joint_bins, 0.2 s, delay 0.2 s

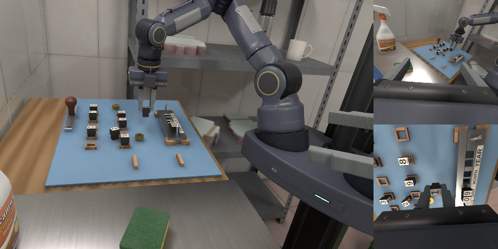R joints 86 31 72 104 -54 68 -62, 363 -450 88, 0 -1 -100, -91 41 -1, 23. L joints 15 14 2 118 68 69 56, 419 97 262, 22 -96 -18, -96 -25 15, 110. Torso joints 514. Base. Camera 813 219 416, -62 -66 -42, -76 64 12

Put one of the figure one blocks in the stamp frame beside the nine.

155 115 144 150 133 113 129 42 128 128 128 128 128 128 128 255 128 128 128 128
